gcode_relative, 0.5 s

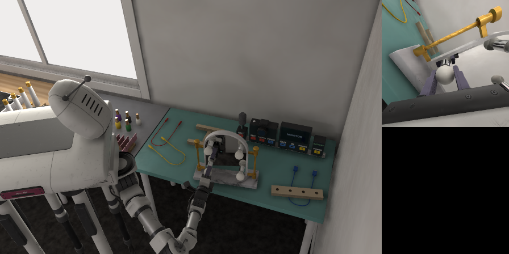R 618 205 85, 38 93 -1, 18 -7 98, 38. Base. Camera 482 -970 1415, 4 75 -66, 99 -12 -8

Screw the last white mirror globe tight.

G91 G1 X-0.1 Y0.5 Z-0.7 A35.3 B55.4 C18.1 S34.2
